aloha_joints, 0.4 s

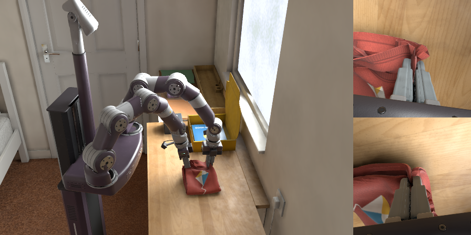R joints -53 31 37 79 -18 24 55, 359 159 65, 21 6 -98, -25 97 1, 6. L joints 0 28 43 73 1 40 -74, 468 189 63, -7 -1 -100, 95 29 -7, 8. Torso joints 744. Base. Camera 585 -1274 1209, -16 84 -51, 98 19 0
[0.007, 0.484, 0.756, 1.277, 0.021, 0.692, -1.300, 0.08, -0.924, 0.534, 0.649, 1.384, -0.322, 0.415, 0.953, 0.07, 0.744, 0.000, 0.000, 0.000]

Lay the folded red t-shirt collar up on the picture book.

[0.009, 0.477, 0.758, 1.282, 0.024, 0.687, -1.304, 0.06, -0.923, 0.529, 0.649, 1.387, -0.324, 0.415, 0.951, 0.06, 0.744, 0.000, 0.000, 0.000]
